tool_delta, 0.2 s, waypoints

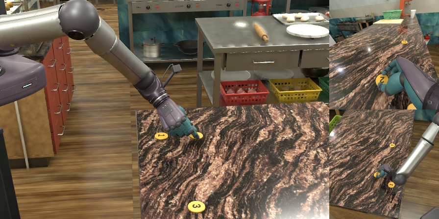R 87 650 1155, 64 76 10, 14 1 -99, 15, tips 15 25 124, 15 65 125, 6 45 63, -11 43 56, -22 42 51. Camera 688, -1 44 90, 100 1 0

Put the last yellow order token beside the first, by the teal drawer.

R447527460490499511485t501516496i502485495m500500500r500500500l500500500
